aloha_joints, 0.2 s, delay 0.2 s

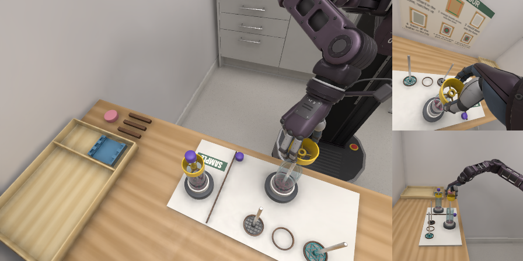R joints 122 41 -120 89 -102 65 -93, 615 -210 248, 11 18 -98, 84 -54 0, 52, tips 13 4 105, 20 69 105, 5 68 105, -8 35 47, -18 35 42. Torso joints 668. Base. Camera 896 -268 677, -46 -34 -82, -43 89 -12
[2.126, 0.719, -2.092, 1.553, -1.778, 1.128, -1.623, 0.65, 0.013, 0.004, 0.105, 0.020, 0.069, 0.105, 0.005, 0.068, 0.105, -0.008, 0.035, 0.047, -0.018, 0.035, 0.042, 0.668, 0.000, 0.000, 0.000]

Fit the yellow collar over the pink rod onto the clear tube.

[2.103, 0.714, -2.095, 1.541, -1.792, 1.110, -1.618, 0.46, 0.013, 0.023, 0.104, 0.019, 0.059, 0.104, 0.005, 0.061, 0.103, -0.009, 0.036, 0.047, -0.018, 0.035, 0.042, 0.668, 0.000, 0.000, 0.000]
